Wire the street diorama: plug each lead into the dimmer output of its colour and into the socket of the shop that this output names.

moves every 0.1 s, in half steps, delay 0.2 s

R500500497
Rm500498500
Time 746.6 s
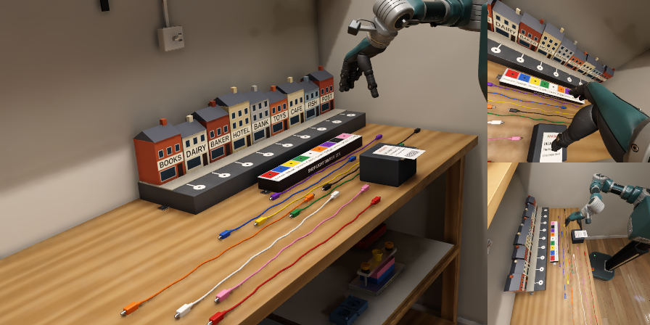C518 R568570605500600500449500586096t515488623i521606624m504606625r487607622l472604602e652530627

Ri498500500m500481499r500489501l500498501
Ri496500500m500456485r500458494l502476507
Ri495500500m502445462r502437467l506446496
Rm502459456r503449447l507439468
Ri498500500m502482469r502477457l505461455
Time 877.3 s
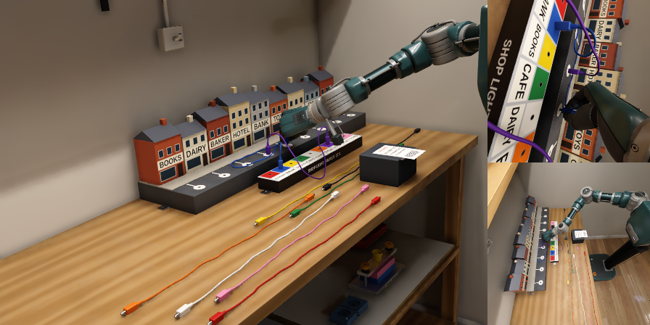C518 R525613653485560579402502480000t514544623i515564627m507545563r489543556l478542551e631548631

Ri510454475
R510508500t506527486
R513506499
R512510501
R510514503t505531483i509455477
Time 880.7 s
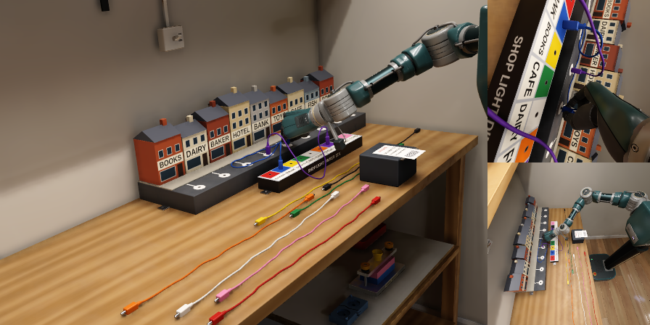C518 R526613654485555582402502480000t516542623i515564627m507545565r490542558l478541552e631549631

Rt500493500r500500502
Rt500499500m499500502r500500501
Ri500499500
R495498496t500501500
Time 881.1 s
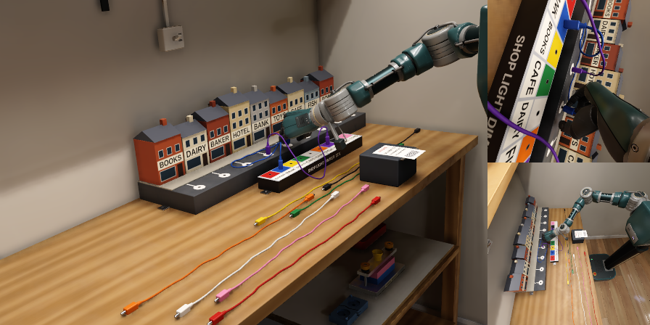C518 R527613654485555582402503481020t515523624i515570625m507544573r490540565l479539559e632549631

R491496496498500499500t500503500
R491492496493500500500t500503500i500498500
R494486498487500498500t501514497i501487497m500500498r500501498l500501499
R496482502481502496500t500501500i500498500m500501500r500500501l500500501
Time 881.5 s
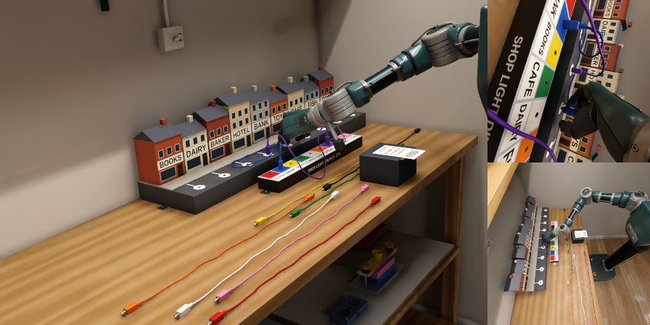C518 R526613654486555582402503481017t515524624i516570625m506543575r490540566l479539559e631549631

R496480502478502496500t501511497i501490497m500500499r500500499l500500499
R497484500481500496500t499494502i499505502m500500501r500500501l500500501
R498488499485500497500
R498490499t499492502
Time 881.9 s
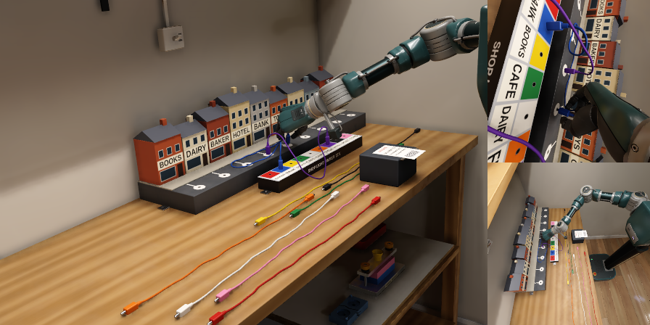C518 R524610654487565575402503481007t516532623i516564624m506544574r490540566l478539559e630545631

R500496497497500500500t500497500l501500500
hold
hold
hold
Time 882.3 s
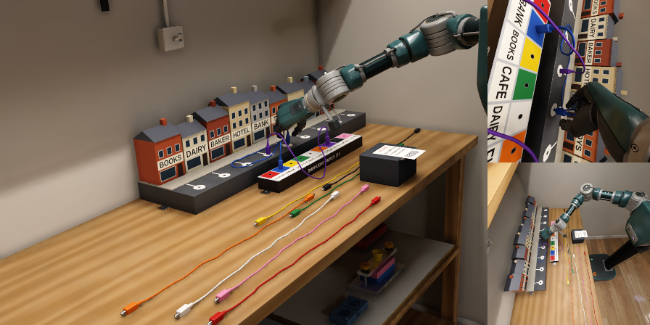C518 R524609654488570570402503481014t515526625i515567626m506543574r490540566l478539560e630542632

R500496497
R498494499t500503500i500496500
Rt500505500i500494500
Rt500505500i500494500
Rt500504500i500493500
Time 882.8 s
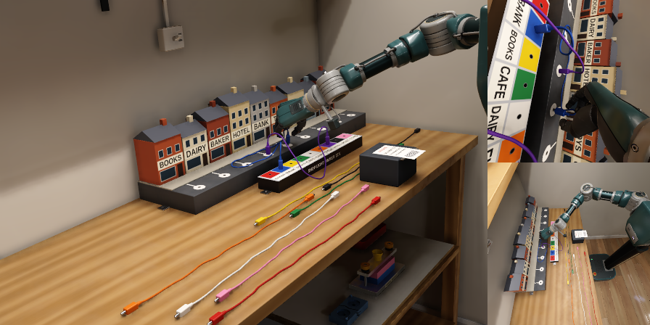C518 R524608654488570570402502481012t515528624i515566626m506543574r490540566l479539559e630542632

Rt500504500i501493499
Rt500502500i501493499
Rt500499500i501493500
hold
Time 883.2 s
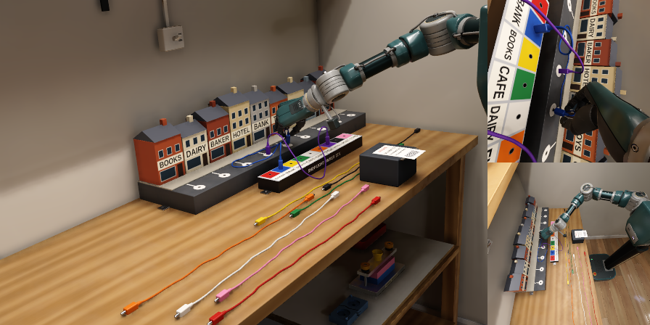C518 R524608654488570570402502481005t515532625i516559626m506543574r490540566l479539559e630542632

Ri501492499
Rt500502500i501492498
Rt501510497i502489496m500500499
Ri502489496m500500498r500500498l500500498
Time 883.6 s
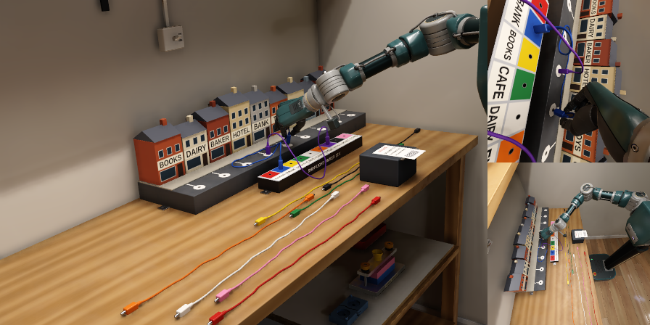C518 R524608654488570570402502481005t515529625i516555626m506543574r490540566l479539559e630542632

Rm500500497
Rr500500497l500500498
Rt501509498m500500498
Rt501510498l500501499
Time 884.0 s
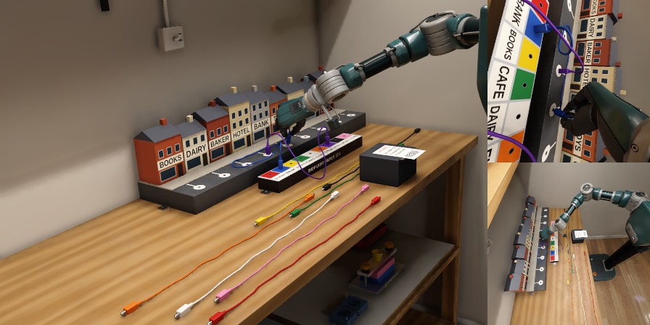C518 R524608654488570570402502481003t515531624i517554626m506543572r490540564l479539558e630542632

Rt501511498i501488496m500500498r500501499l500501499
Rt502512497i502487495r500501499
R501500498t502513497i502485495r500501498l500500499
R503502500t502514496i503484494m500501499
R507504500t502515496i503483494m500501499l501500499
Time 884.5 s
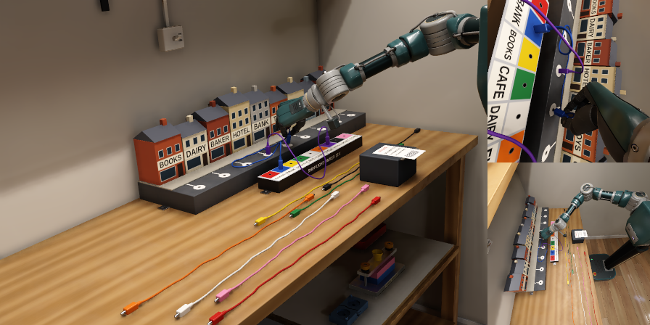C518 R524608654488570570402502481002t514532624i516553626m506543569r490541562l478540556e630542632

R507506500t502516495i503482493m500500498r500500499l501500499
Rt502517494i503481492
Rt502518494i502480491r500500499l500500499
Rt502520494i501479491m500500499
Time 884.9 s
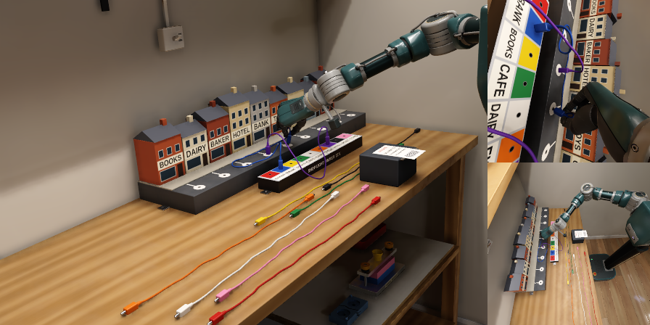C518 R524608654487570570402502481001t515532624i520552626m506544568r490541560l479540555e631542632

Rt503520493i503478490r500501499l500501499
Rt503522493m500501499r500501499l500501499
Rt504523492i505477489m500501499r500501498
Rt503521492i504479489m500501499l500500499
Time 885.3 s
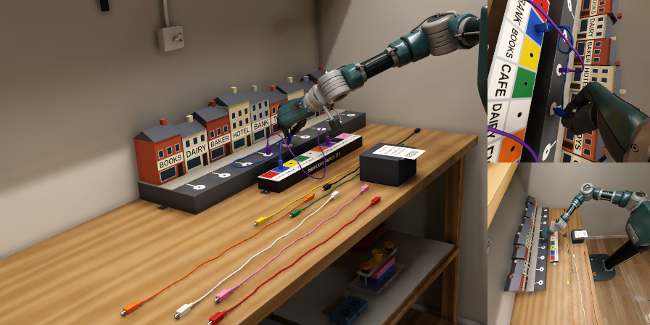C518 R524608654488570570402502481000t514534624i517550625m506544567r490542559l478541554e631542632

Ri504478489m500500499
Rt504522491i505478488m500500499l500500499
Rt505523491i505476488m500500498r499500499
Rt505525490i505474486l500501499
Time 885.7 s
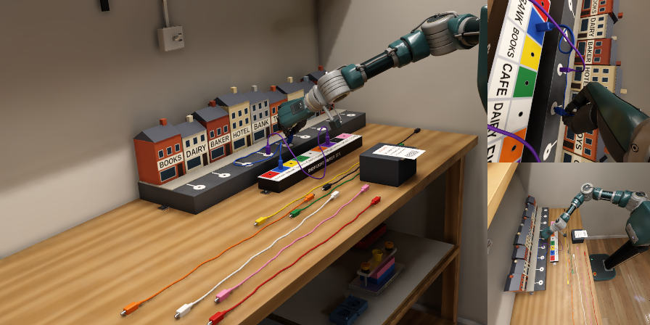C518 R525609654488570570402502481000t513537623i518547624m506545565r490542558l478541553e631542632

R500500497t505526489i505473485
R496500495t505527488i506472483r500501499
R495500494t506528488i506471483
R495500494l501500499
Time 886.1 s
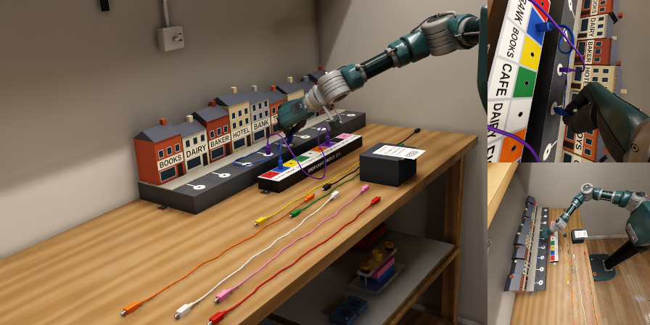C518 R524609654488570570402502481000t512539623i518545624m506545564r490542557l478542552e631542632

R495498494t508512496i502489494m500500499r500500499
R496500495t506502501i500499500l500500499
R500502497t506502500
hold
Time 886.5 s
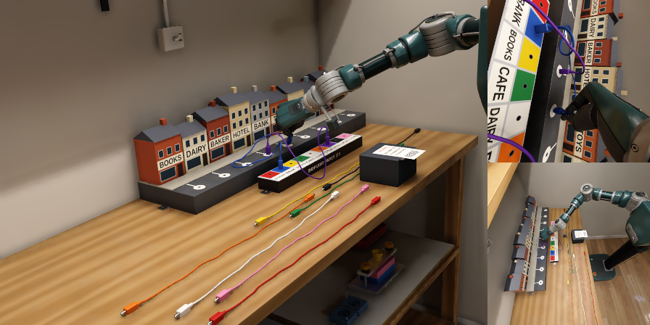C518 R523609654488570570402502481000t510549619i519536619m506545563r490543556l478542551e629542631

Rt507505499i501495497
Rt507508497i501492495
Rt508511496i502490494
Rt508514494i502488492
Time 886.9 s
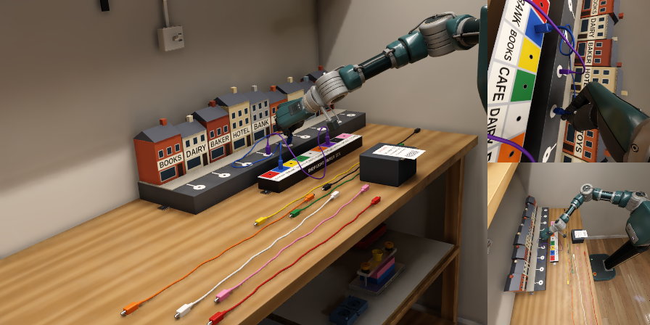C518 R523609654488570570402502481000t509548620i519536619m506545563r490543556l478542551e629543631

Rt508515493i503487491
R501498498t508513495i503489493
R500496500t507508497i501494496
R499494502t507505498i501497498
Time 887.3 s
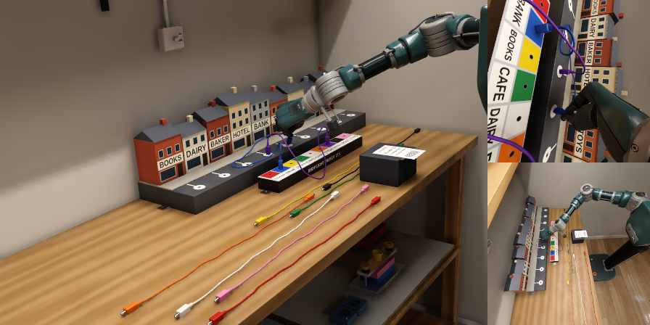C518 R523609654488570570402502481000t510549619i520534618m506545563r490543556l478542551e629543631

R498494503t506500501i499502501
R498496503t506495502i499506503
R499496504i499506503m500500501r500500501l501500501
R499498504t507496502i499506503l501499501
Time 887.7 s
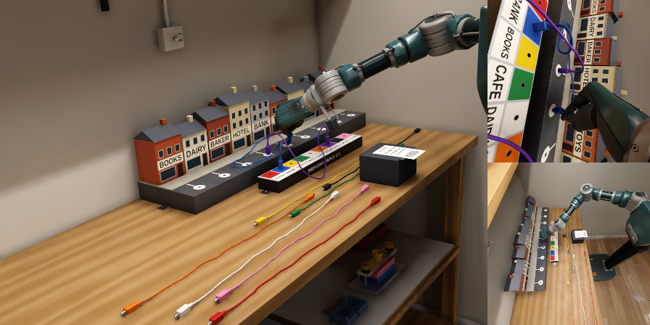C518 R523609655488570570402502481000t509548620i520535619m506545563r490543556l478542551e629542631

Rt507496503m500500502r500499502l501499502
Ri499506503
Rm500500502
Rr500500501
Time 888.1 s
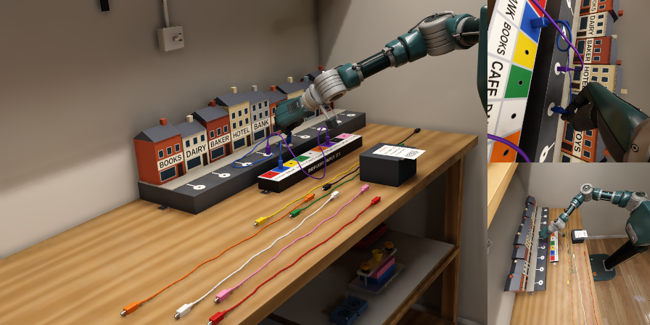C518 R523608656488570570402502481000t509547620i519536619m506545564r490542557l478541552e629542631

hold
R504500505r500500501l500500501e500494500
R509500514m500499501
R513502519
R516506519
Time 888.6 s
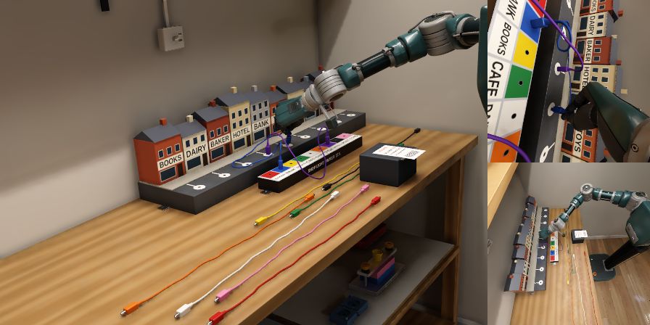C518 R523608656488570570402502481000t509547621i519537620m506545566r490542559l478541553e629541631

R514506518
R511506518t507496502
R511508518
R511510518
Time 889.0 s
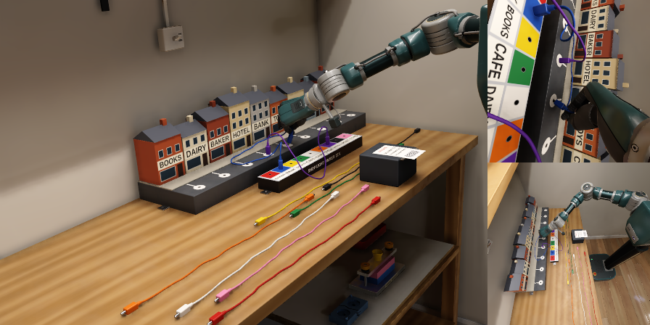C518 R526609661488570570402502481000t509547621i519537620m506544567r490542559l478541554e631541632

R511512518
R510512517t507497502
R510510517m500501499
R509510519t507496502r500500499l501500499
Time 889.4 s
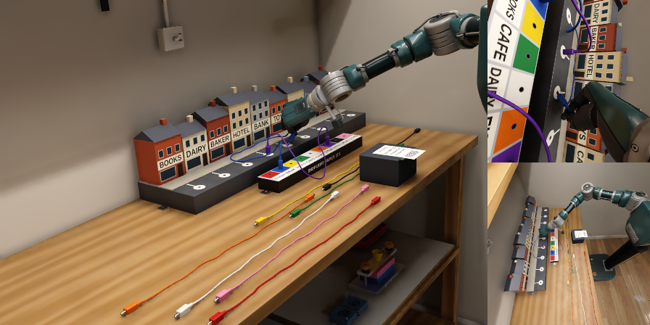C518 R528612665488571570402502481000t509547621i519537620m506544567r490542559l478541554e633542633

R505508521i499505503l501500500
R499506522m500500501r500500501
R498502513r500500501
R499500504
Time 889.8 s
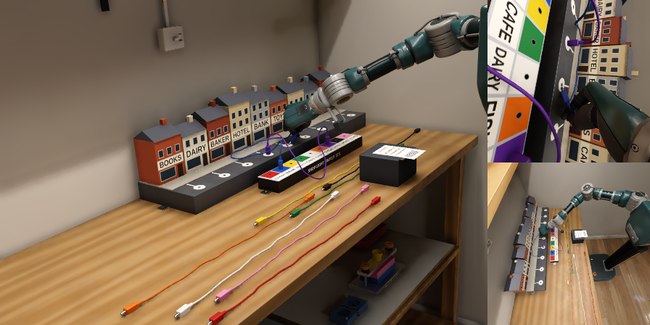C518 R530614670488570570402502481000t509547621i519537620m506545566r490542558l479541553e634543633

hold
hold
hold
hold
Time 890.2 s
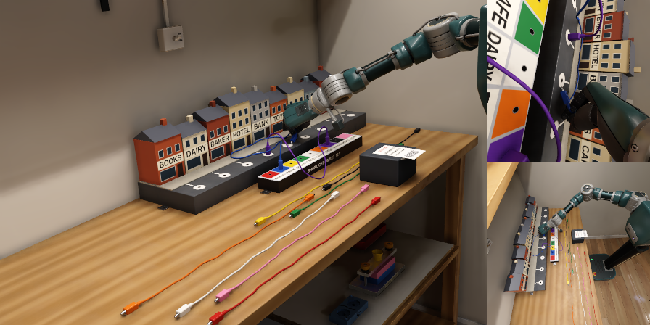C518 R529615672488570570402502481000t509547621i519538620m506544567r490542559l479541554e633544632

hold
R501498496
hold
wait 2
Rt507494502i499508503m500499501r500500501l501499501
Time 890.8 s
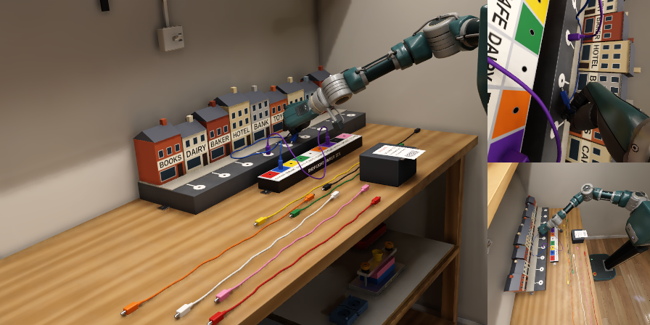C518 R529614672488570570402502481000t509547621i519538620m506544567r490542559l479541554e633544632

Rt506487503i497518505m500499504r500498503l500500502
Rt506481504i496528505m500500506r500498504l500500503
Rt507480504i496530505m500500506r500500502l500500503
Ri496530501r500500502
Ri498516499r500500502l500500502
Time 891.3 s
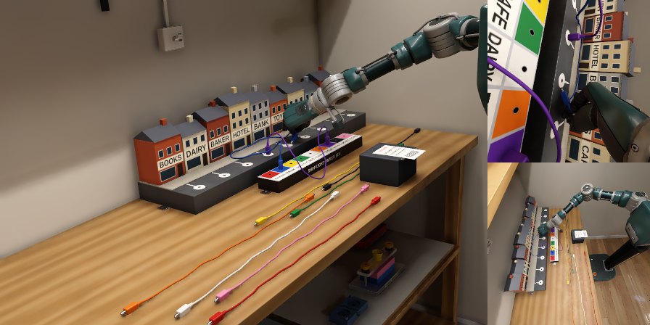C518 R529614672488570570402502481000t508542621i518543623m506543570r490540562l479541556e633544632

Ri499504500
Rr500500502l500499501
hold
R500498497i500501501
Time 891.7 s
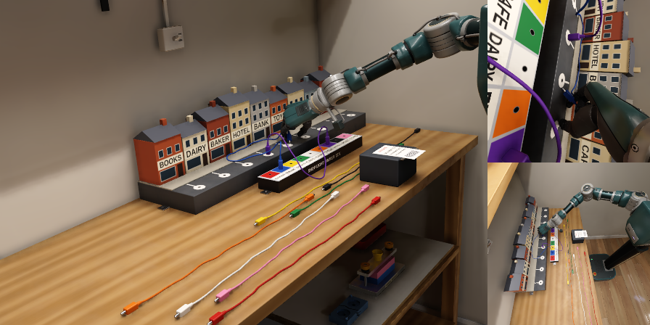C518 R530614672488570570402502481015t515526624i515569624m506544574r490540565l478540558e633544632

R497488498l500499501
R495478496t500501500i500503501
R496470492t500503500i500499500
R503466490t500511497i501489497m500500499r500500499l501501499e505474504
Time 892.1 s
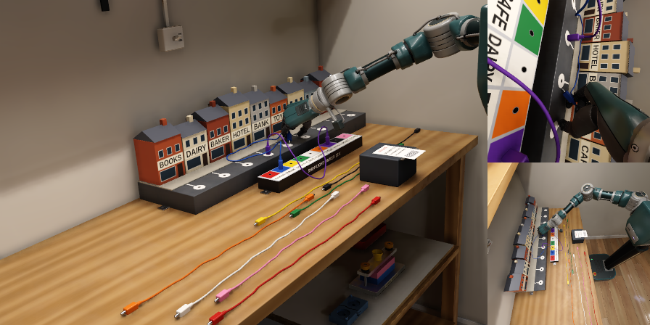C518 R529614672488570570402502481015t515526624i515568625m506543574r490540566l478539559e633543632

R510462490t500501500i500497500m500500501r499500500l501500500
R515464489t500509498i501491498m500500499r500500499l501500499
R511476491t499495501i499504501m500500501r500500501l500500501
R505488494
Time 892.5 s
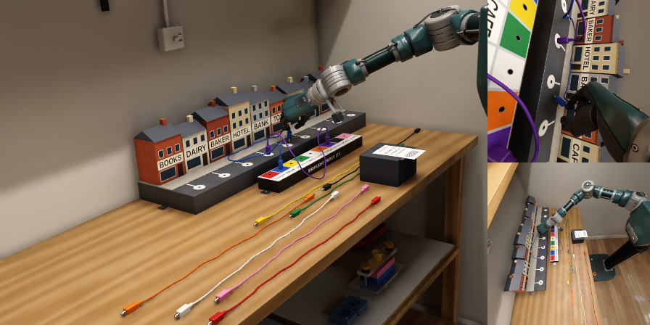C518 R529607670488570570402502481006t515532623i516563624m506543574r490540565l479539559e634538633

hold
Rt500497501i499503501
hold
hold
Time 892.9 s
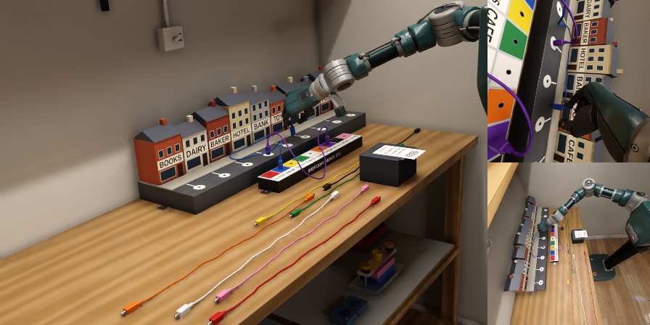C518 R531604669488570570402502481011t515528624i515566625m506543575r490540566l479539560e636536634

hold
R508500489497502500500
R516500482492506501500
R518502486485510504500i500499500
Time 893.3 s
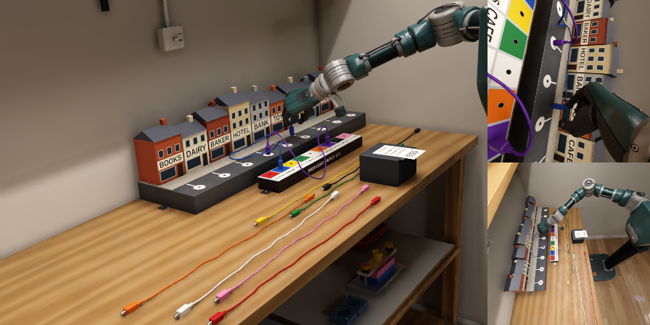C518 R531604669488570570402502481013t515527625i515567626m506543575r490540566l479539560e636536634

R515504493479512505500
R514508505474514506500
R512508511470516508500i500499499
R511508513469518509500
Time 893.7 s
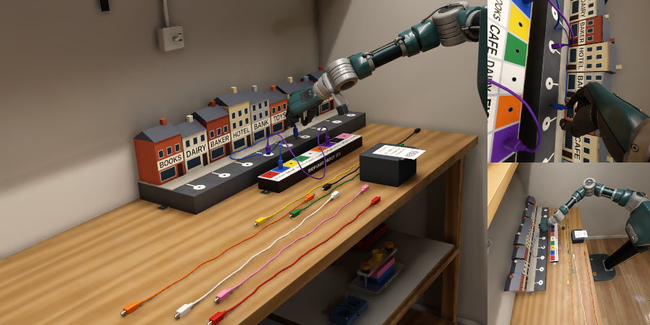C518 R534605667490577563401498487013t515527625i515567626m506543575r490540566l479539560e639537635

R510508510469520509500
R510508510468520507500e498496499
R509508511468518507500
R507506510470518508500i500501501
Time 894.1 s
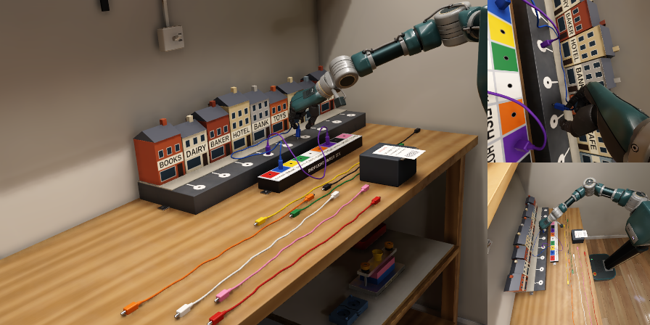C518 R536608669492588546400491501013t515527625i515566625m506543575r490540566l479539560e641537635

R509508509469518509500
R509506509469518509500
R507506510468518507500
R507506507468518507500
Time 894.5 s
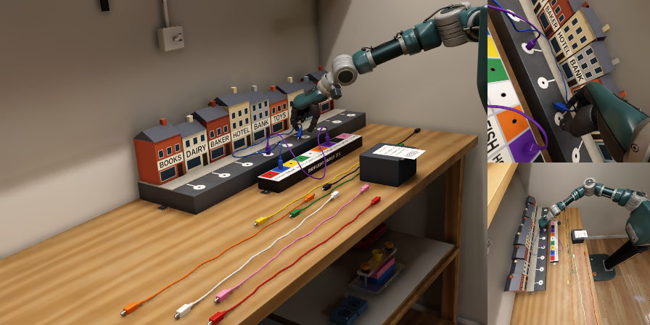C518 R538610671491596526402487516013t515527625i515567626m506543575r490540566l479539560e641538635

R505504506469518509500
R507504507470520508500
R507504507470520508500
R505504506468518507500
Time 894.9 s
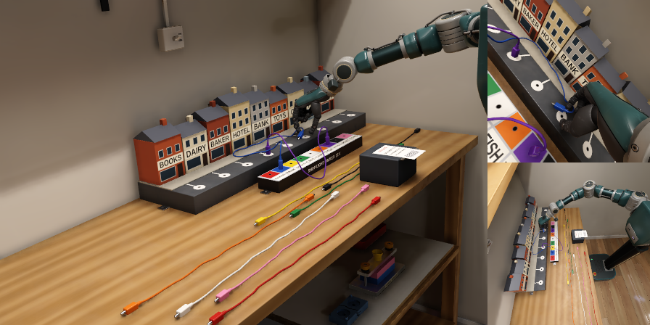C518 R539612673487599504406487532013t515527625i515567626m506543575r490540566l479539560e641542635

R505506506467518508500
R504504505469518509500
R505504504470518508500
R503502502471518506500
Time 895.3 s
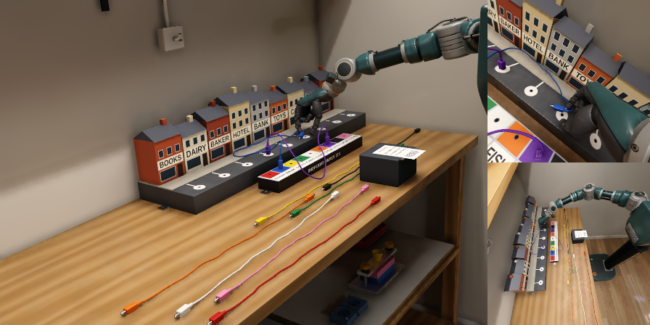C518 R540613674481597483412491547013t515527625i515567626m506543575r490540566l479539560e641547634

R503502502473516507500
R503500502478514506500
R504500501485510504500
hold
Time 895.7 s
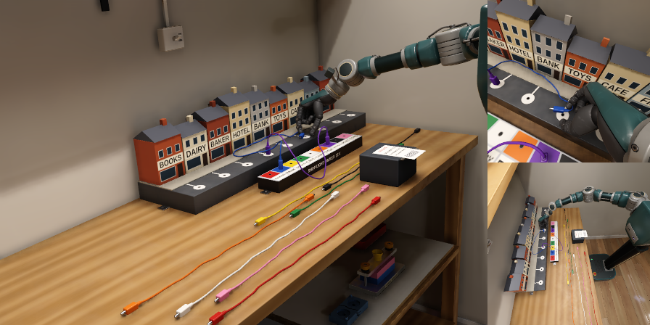C518 R540614675472590466419498559013t515527625i515567626m506543575r490540566l479539560e640551633

R501498496497502500500
hold
hold
R504498495498502503500
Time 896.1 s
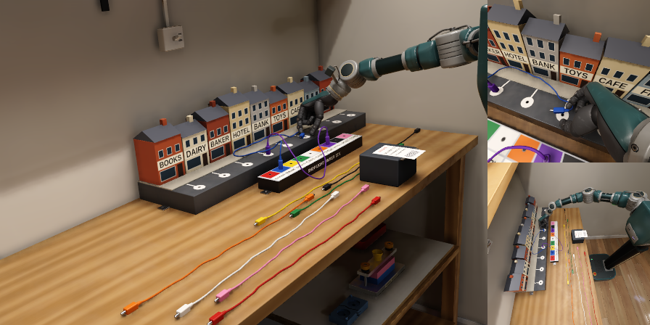C518 R540614675469587461422500563013t515527625i515567626m506543575r490540566l479539560e640553633

R506500492494506508500e510504503
R511502488489510512500
R513502485485512514500
R513502485484514515500
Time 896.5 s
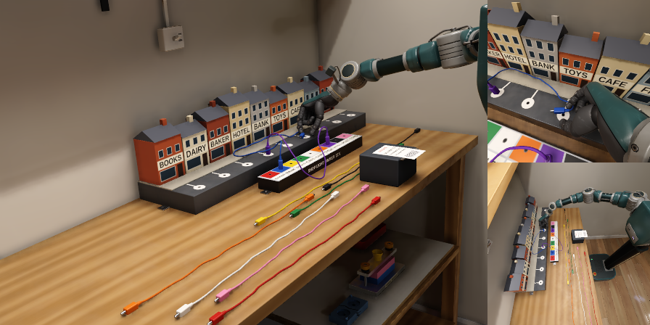C518 R541614675466585459423500564013t515527625i515567626m506543575r490540566l479539560e642553633

R511500488484512515500
R505500494489510512500i500499499
R499500494491506509500
R498498496
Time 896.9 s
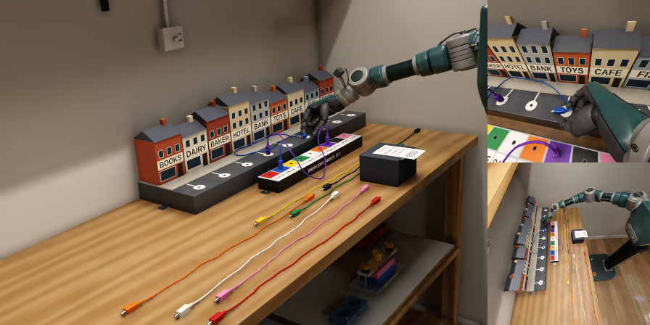C518 R543615673454576454429499571013t515527625i515567626m506543575r490540566l479539560e649556633

hold
hold
hold
hold
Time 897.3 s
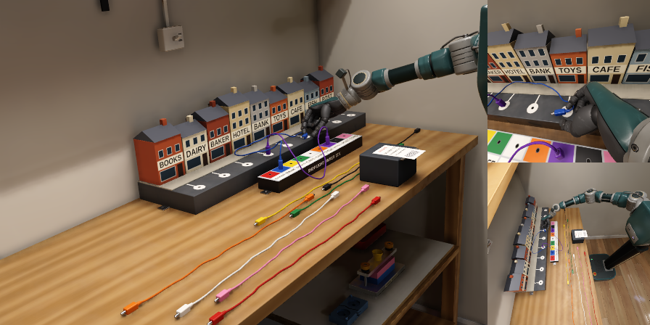C518 R542615672449572453431500573013t515527625i515565625m506543575r490540566l479539560e649558633

R500496497
hold
hold
hold
R493500493499498502500
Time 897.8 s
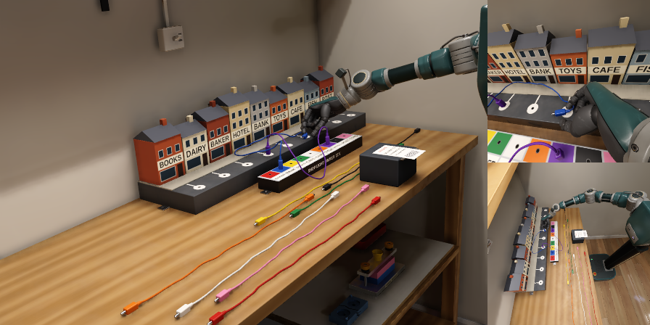C518 R542615672450572453431500573013t515527625i515565625m506543575r490540566l479539560e649558633

R488502489499494502500
R487504488499492502500
R491504491499494502500
hold
R499502494
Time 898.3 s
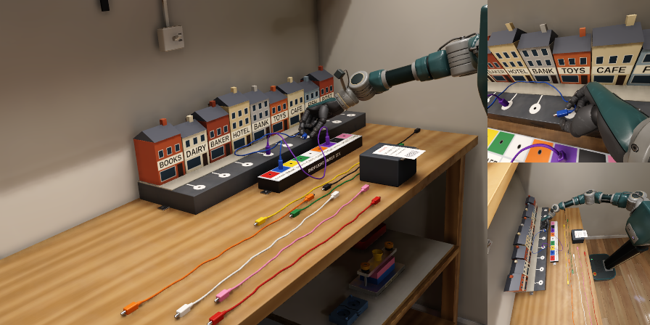C518 R540615671451571450429500570013t514527625i515566625m506543575r490540566l479539560e647559632

Ri499501501
Rt501502499
Ri499502501
Rt501503499
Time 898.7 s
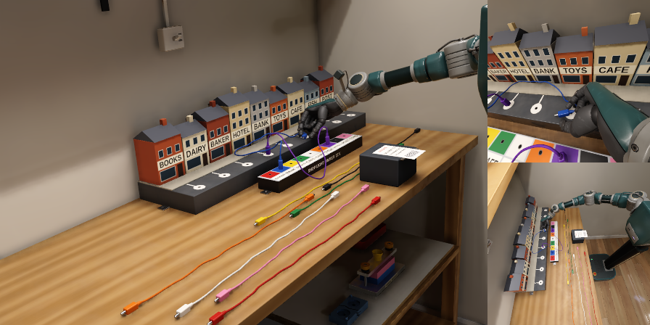C518 R540615671451571449428499569013t514526625i516565625m506543575r490540566l479539560e645560631

Rt501502500i500498500
R500500497t500501500i500495500
hold
Ri500494500
Ri501494500
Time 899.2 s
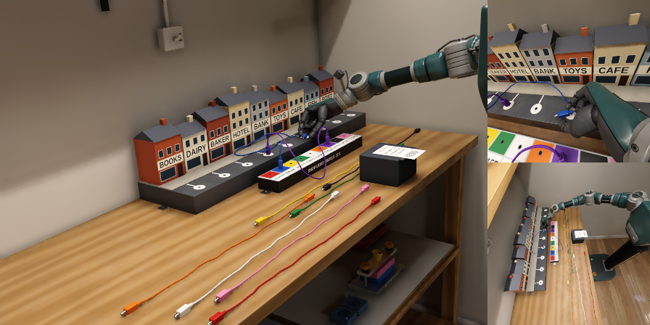C518 R540615671451571449428499569013t515525625i515563626m506543575r490540566l479539560e645560631

Ri501494500
Rt501507499i501494498l500500499
Rt502517496i502486494m500500497r500500497l500500498
R502498497t502520495i502485494l501500497
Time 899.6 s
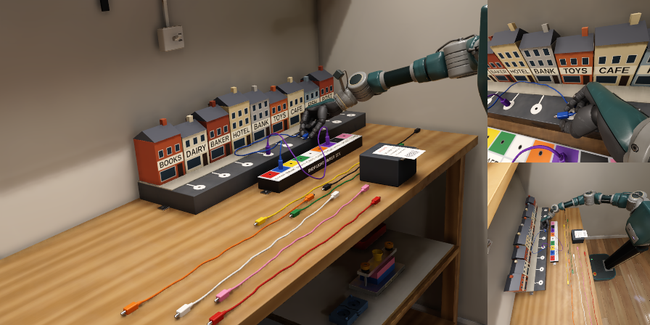C518 R539615671451571449428500569010t514525625i516557626m506543575r490540566l479539560e645560631

R501496498500500500500t501513497i501494498m500500497r500500497
Rt500503500i499504502m500500497r500500497l501501497
R499496502m500500497r500500497
R500496500r500501499l500500499
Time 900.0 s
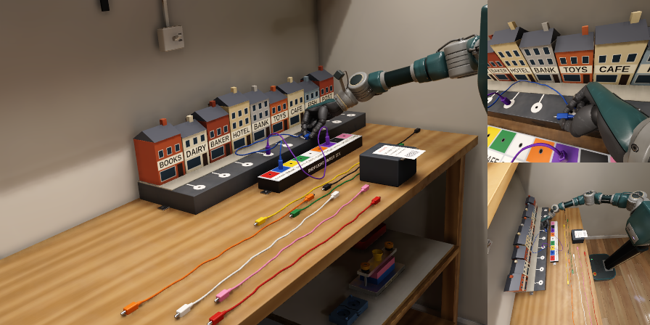C518 R540616671451571449428500569005t515528625i517551624m506543571r490540563l479539557e645560632

Rt501512497i501494498m500500501r500501501l500500501
Rt502523493i503483493m500501500r500501500l500500501
Rt503533488i505474487m500500498r500501498l500501498
Rt503535486i505475486m500500497
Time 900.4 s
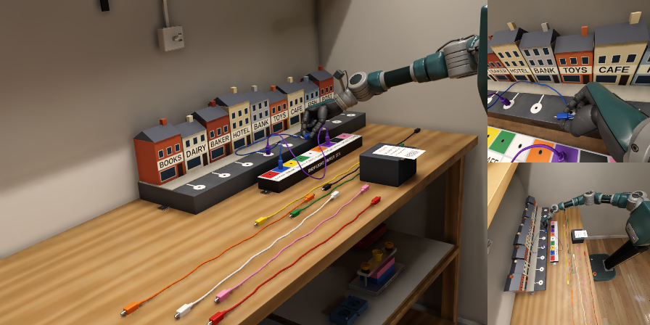C518 R540616671451571449428500569006t515527625i517551624m506544570r490541562l479540556e645560631

Ri505476486m500500497r499500497
Ri505476486m500500497r499501497l500501498
Rt504535486i505475486m500500497
Rr500501498l500501498
Rt504536486m500501498r500501498
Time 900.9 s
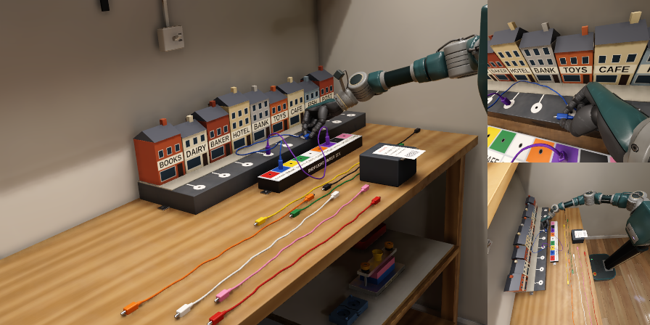C518 R540616671451571449428500569003t515528625i517549624m506544565r490542558l478541553e645560631

hold
hold
R500480497506498499500
R498464496511496498500
R496454495520492497500
